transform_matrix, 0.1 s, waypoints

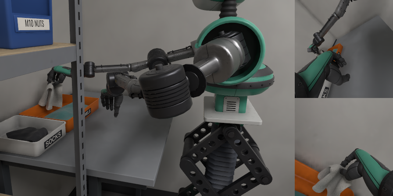R 822 -96 165, 63 -1 -77, 77 1 63, 2, tips 13 35 124, 21 51 126, 10 54 127, -13 49 122, -27 49 109. L 419 75 131, 12 -20 -97, -46 86 -23, 33, tips 15 -23 124, 21 -71 126, 5 -71 125, -12 -71 121, -28 -73 109. Base. Camera 106 942 470, 20 -94 -29, -97 -22 5
right matrix: -0.004 0.775 0.632 0.822 1.000 0.010 -0.006 -0.096 -0.011 0.632 -0.775 0.165; gripper: 0.002; thumb: 0.013 0.035 0.124; index: 0.021 0.051 0.126; middle: 0.010 0.054 0.127; ring: -0.013 0.049 0.122; little: -0.027 0.049 0.109
left matrix: -0.881 -0.459 0.116 0.419 -0.474 0.857 -0.201 0.075 -0.007 -0.233 -0.973 0.131; gripper: 0.033; thumb: 0.015 -0.023 0.124; index: 0.021 -0.071 0.126; middle: 0.005 -0.071 0.125; ring: -0.012 -0.071 0.121; little: -0.028 -0.073 0.109
base: 0.000 0.000 0.000

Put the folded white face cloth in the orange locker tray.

right matrix: 0.002 0.777 0.629 0.818 1.000 0.004 -0.008 -0.095 -0.009 0.629 -0.777 0.158; gripper: 0.000; thumb: 0.020 0.071 0.106; index: 0.019 0.029 0.114; middle: 0.005 0.039 0.119; ring: -0.013 0.047 0.121
left matrix: -0.881 -0.459 0.117 0.418 -0.474 0.857 -0.202 0.076 -0.007 -0.233 -0.972 0.131; thumb: 0.015 -0.022 0.124; middle: 0.004 -0.071 0.125; ring: -0.012 -0.072 0.121
